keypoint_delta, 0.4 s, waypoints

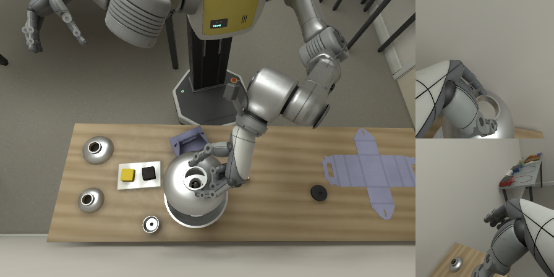R -385 473 453, 18 58 -79, -98 1 -22, 104, tips 9 -10 133, 25 112 135, 7 113 135, -11 113 131. L -6 472 93, -77 61 -18, -27 -5 96, 31, tips 13 -17 134, 17 -80 135, 7 -48 68, -11 -47 60. Camera 845, 3 93 36, 100 -4 0

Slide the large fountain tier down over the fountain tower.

R500500500499500500499500500 L500631499504502485497501514t503473494i503526493m500500500r500500500
